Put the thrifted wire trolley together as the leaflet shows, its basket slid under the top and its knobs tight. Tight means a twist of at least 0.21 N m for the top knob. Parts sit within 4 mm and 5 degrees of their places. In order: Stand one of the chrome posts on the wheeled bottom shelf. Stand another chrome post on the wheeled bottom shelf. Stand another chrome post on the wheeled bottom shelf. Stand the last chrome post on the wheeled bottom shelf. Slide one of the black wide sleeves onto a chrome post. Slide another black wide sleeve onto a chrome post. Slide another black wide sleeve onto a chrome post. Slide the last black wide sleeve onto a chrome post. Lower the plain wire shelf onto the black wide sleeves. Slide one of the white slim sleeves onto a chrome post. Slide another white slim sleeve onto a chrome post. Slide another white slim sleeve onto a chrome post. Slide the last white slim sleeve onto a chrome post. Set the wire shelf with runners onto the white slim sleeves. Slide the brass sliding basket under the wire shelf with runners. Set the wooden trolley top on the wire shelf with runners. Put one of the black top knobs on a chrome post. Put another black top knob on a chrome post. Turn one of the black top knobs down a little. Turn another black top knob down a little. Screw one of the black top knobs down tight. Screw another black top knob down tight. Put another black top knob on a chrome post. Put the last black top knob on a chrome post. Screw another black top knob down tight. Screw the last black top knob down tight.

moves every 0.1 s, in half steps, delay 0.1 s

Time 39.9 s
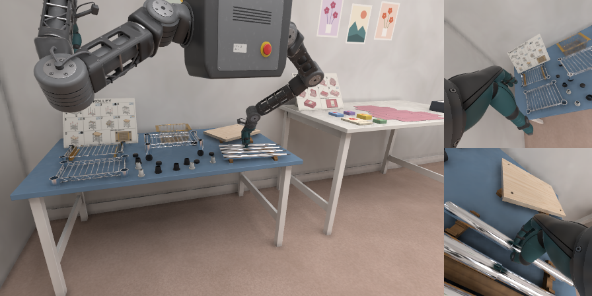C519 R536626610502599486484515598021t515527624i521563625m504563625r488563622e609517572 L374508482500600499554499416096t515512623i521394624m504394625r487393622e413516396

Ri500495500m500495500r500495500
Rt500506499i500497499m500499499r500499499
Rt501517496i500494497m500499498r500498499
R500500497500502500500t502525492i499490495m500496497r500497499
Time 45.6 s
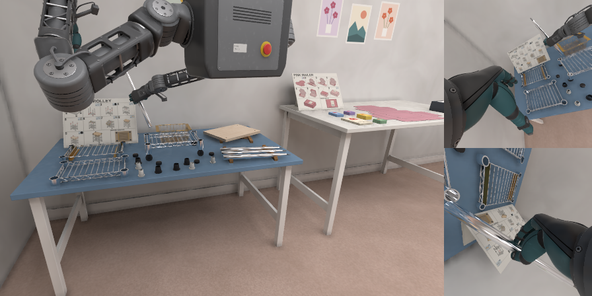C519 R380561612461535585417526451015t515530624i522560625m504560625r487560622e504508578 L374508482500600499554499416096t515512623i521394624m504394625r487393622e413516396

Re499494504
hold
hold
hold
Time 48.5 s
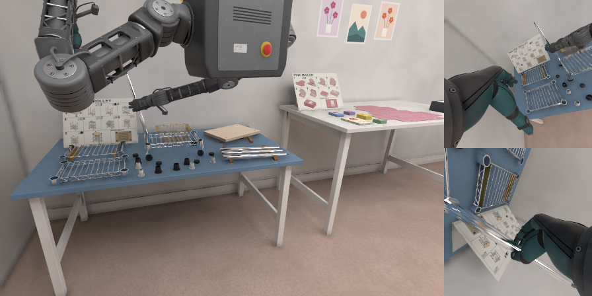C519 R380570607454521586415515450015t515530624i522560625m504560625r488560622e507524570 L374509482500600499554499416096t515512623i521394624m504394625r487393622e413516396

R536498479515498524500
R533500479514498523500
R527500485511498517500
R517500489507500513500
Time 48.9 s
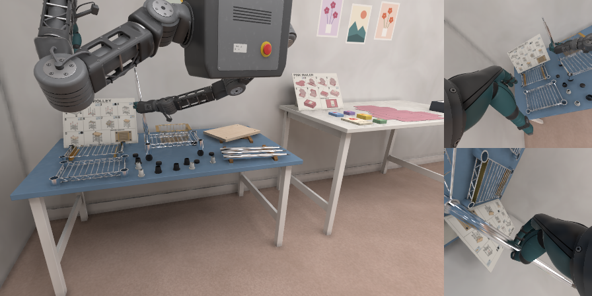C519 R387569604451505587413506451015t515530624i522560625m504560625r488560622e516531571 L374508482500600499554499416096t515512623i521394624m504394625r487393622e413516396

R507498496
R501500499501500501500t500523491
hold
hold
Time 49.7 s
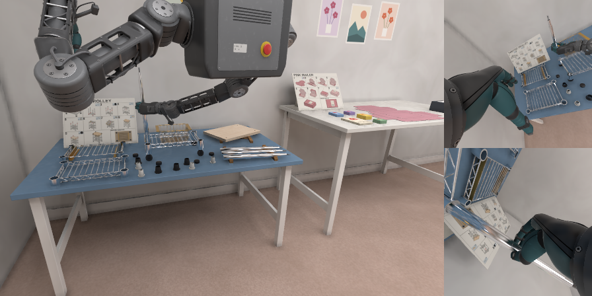C519 R389569602451500587413503451015t515530624i522560625m504560625r488560622e518532571 L374508482500600499554499416096t515512623i521394624m504394625r487393622e413516396

R504526499
R501534499
R501534499
R499528499
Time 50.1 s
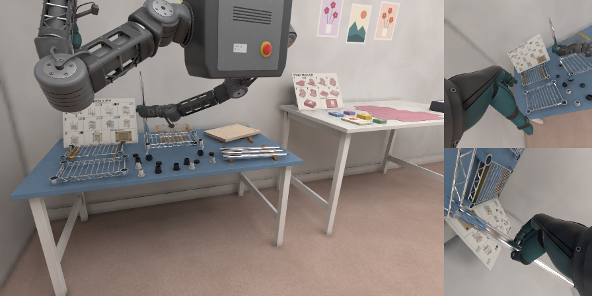C519 R390574602451500587413503451015t515530624i522560625m504560625r488560622e517533569 L374508482500600499554499416096t515512623i521394624m504394625r487393622e413516396

R500520500
R500510500
hold
Rt501523492
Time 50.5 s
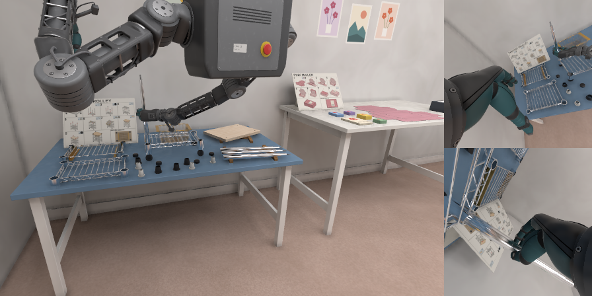C519 R390578602451500587413503451015t515530624i522560625m504560625r488560622e515533566 L374508482500600499554499416096t515512623i521394624m504394625r487393622e413516396

hold
hold
R500500500
hold
hold
hold
R500500500
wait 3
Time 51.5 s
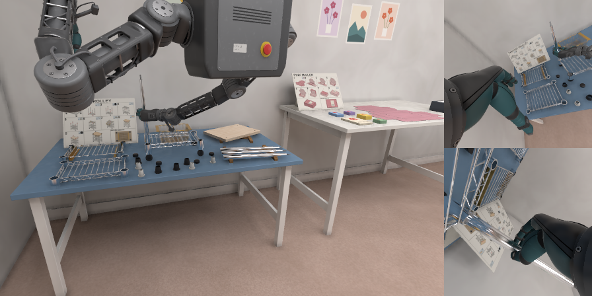C519 R390578602451500587413503451016t515530624i522560626m504561625r488560621e515533567 L374508482500600499554499416096t515512623i521394624m504394625r487393622e413516396

Rt501517495i499490497m500496499r500498499
R500502500t500505499i500497499m500499500r500499500
R501504499t500499500i500501500m500501500r500501500
Rt500497500i500503500m500503500r500504500
Rt500495500i500507500m500506500r500506500
Rt500489500i500514500m500512500r500511500
Rt500493500i500511500m500510500r500510500
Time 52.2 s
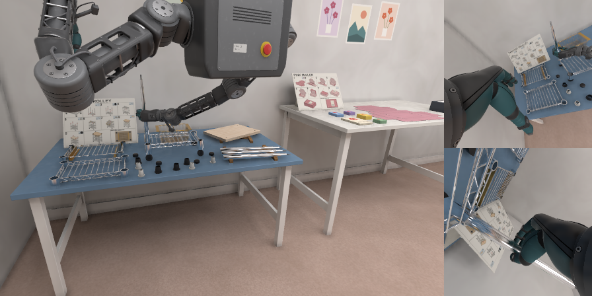C519 R390579601451500587413503451025t515525624i522565626m504565625r488565622e515533566 L374508482500600499554499416096t515512623i521394624m504394625r487393622e413516396

Rt500497500i499506500
hold
hold
hold
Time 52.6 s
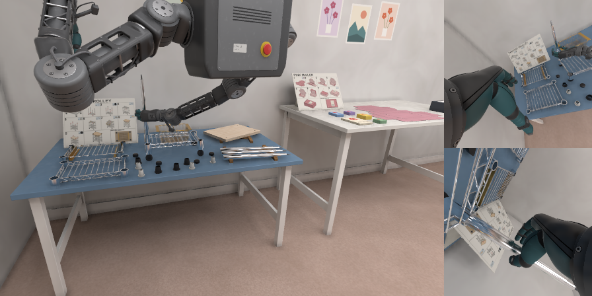C519 R390579601451500587413503451039t515520624i521574626m504573625r488574622e515533566 L374508482500600499554499416096t515512623i521394624m504394625r487393622e413516396

hold
R501498499
R507496490
R514494478
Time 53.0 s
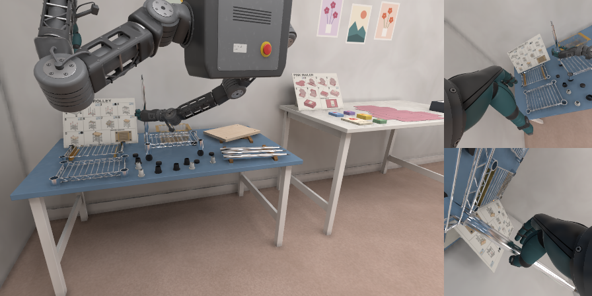C519 R390579601451500587413503451039t515520624i521574626m504574625r488574622e515533567 L374508482500600499554499416096t515512623i521394624m504394625r487393622e413516396

R526490461
R540488450496504501500
R563494456489512505500
R585502470480520511500
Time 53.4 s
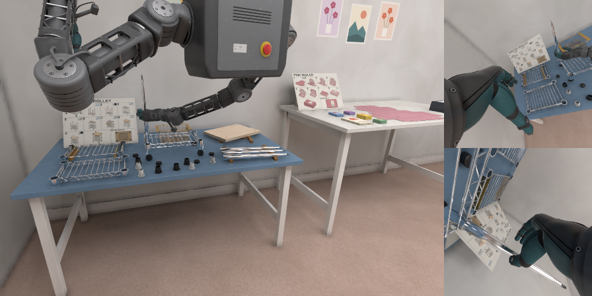C519 R396577593452502588412501452039t515520624i521574626m504574625r488574622e523537568 L374508482500600499554499416096t515512623i521394624m504394625r487393622e413516396

R606512492471528517500
R620520506464534521500e592534492
R626524515461536521500
R627524516460538522500
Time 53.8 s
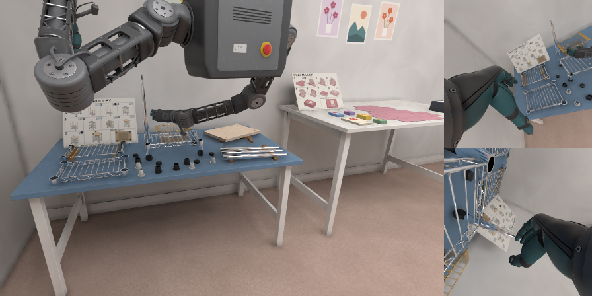C519 R418580592469517594405483472039t515520624i521574626m504574625r488574622e540545567 L374508482500600499554499416096t515512623i521394624m504394625r487393622e413516396

R628524518461538523500
R630526516461540523500
R628524515461538521500e588506479
R629524512461538521500e587500480
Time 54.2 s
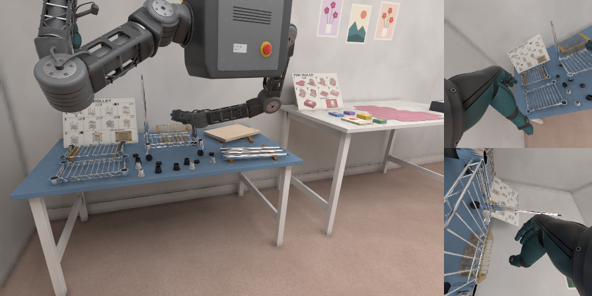C519 R445586596490540591406465505039t515520624i521574626m504574625r488574622e559550562 L374508482500600499554499416096t515512623i521394624m504394625r487393622e413516396

R630524508461538521500e588496479
R630526502460538522500e588492476
R630524499460538522500e589484477
R630524502461538521500e589476480
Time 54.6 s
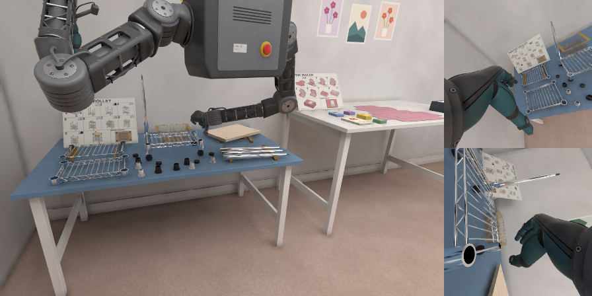C519 R471591596504564577418458538039t515520624i521574626m504574625r488574622e577549558 L374508482500600499554499416096t515512623i521394624m504394625r487393622e413516396

R631526503460538519500e589470483
R631524503459540521500e589460486
R633522505457540522500e589448491
R633522508457542522500e589434497
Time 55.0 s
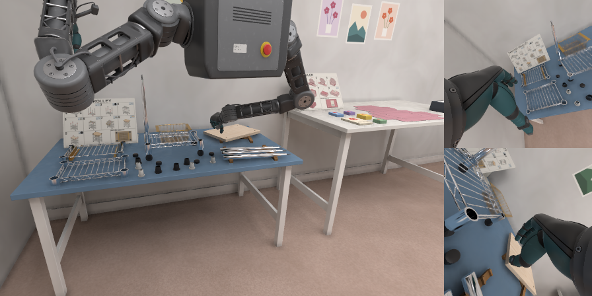C519 R498597596510584553438463569039t515520624i521574626m504574625r488574622e595543555 L374508482500600499554499416096t515512623i521394624m504394625r487393622e413516396

R634522509457542522500e588422504
R633522508457542522500e583408514
R629522506457540522500
R619518507461536521500
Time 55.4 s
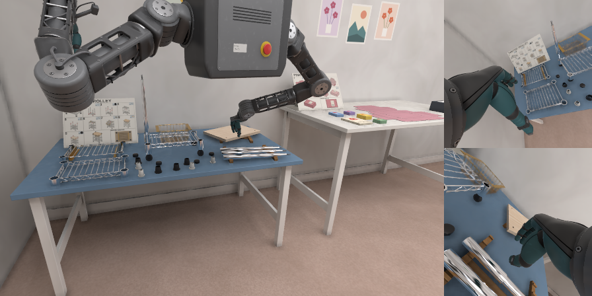C519 R525602596507597523466481592039t515520624i521574626m504574625r488574622e613527556 L374508482500600499554499416096t515512623i521394624m504394625r487393622e413516396

R589514506470528515500
R557508504481518510500
R525504500
R508502500
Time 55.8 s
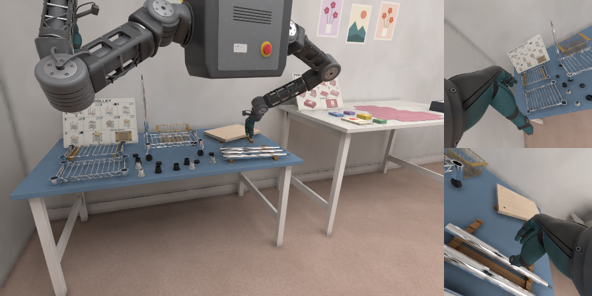C519 R541605596499600504484496599039t515520624i521574626m504574625r488574622e622510560 L374508482500600499554499416096t515512623i521394624m504394625r487393622e413516396

R501502501500500500500
hold
R500500500
hold
hold
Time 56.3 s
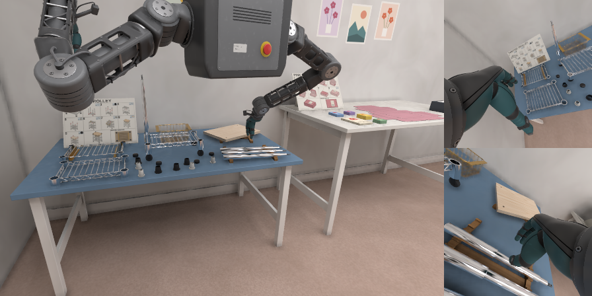C519 R541605597499600504484496599039t515520624i521574626m504574625r488574622e623508561 L374508482500600499554499416096t515512623i521394624m504394625r487393622e413516396

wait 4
R499500499
hold
hold
hold
R500510500
R499524499
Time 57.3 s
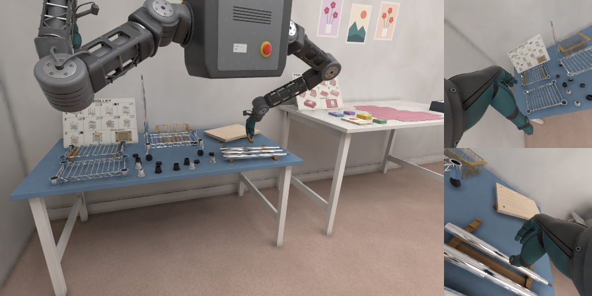C519 R541605596499600504484496599039t515520624i521574626m504574625r488574622e622509561 L374508482500600499554499416096t515512623i521394624m504394625r487393622e413516396

R494544497499502499500
R492560497
R492566497
R496562496
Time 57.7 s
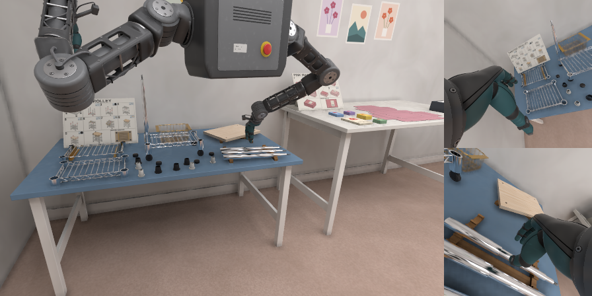C519 R540613596500600503485497599039t515520624i521574626m504574625r488574622e620516557 L374508482500600499554499416096t515512623i521394624m504394625r487393622e413516396

R499548499
R499536501
R499524501
R500514500
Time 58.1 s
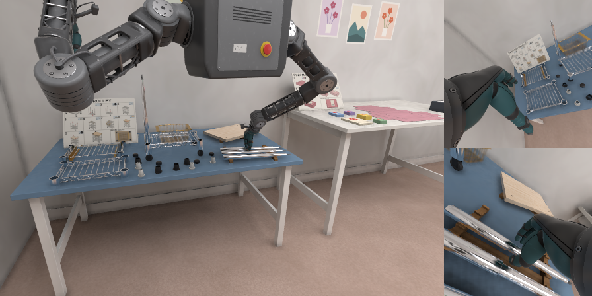C519 R539623596500600503485497599039t515520624i521574626m504574625r488574622e617524553 L374508482500600499554499416096t515512623i521394624m504394625r487393622e413516396

R503506500
hold
hold
hold
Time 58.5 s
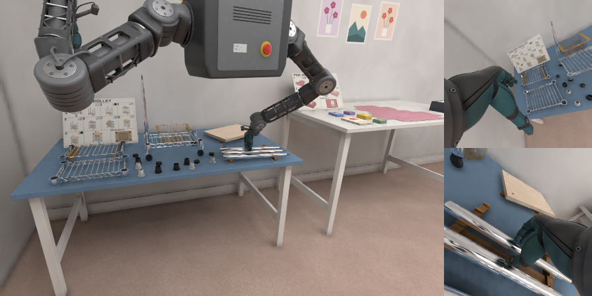C519 R539625596500600503485497599039t515520624i521574626m504574625r488574622e617525552 L374508482500600499554499416096t515512623i521394624m504394625r487393622e413516396

Rt500506500i500494500m500495500r500495500
hold
Ri500494500m500495500r500495500
Rt500504500i500494500m500495500r500495500
Rt500504500i500494500m500495500r500495500
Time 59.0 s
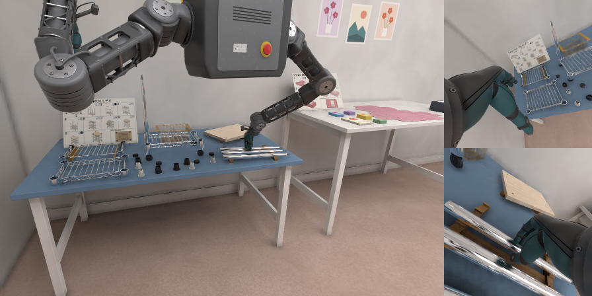C519 R539625596500600503485497599027t515526624i521567626m504568625r488568622e617525552 L374508482500600499554499416096t515512623i521394624m504394625r487393622e413516396

Rt500504500i500494500m500495500r500495500
Rt500504500i500498500m500494500r500495500
Rt500504500i500499499m500494500r500495500
R500502497t500501500i500496499m500499499r500493500
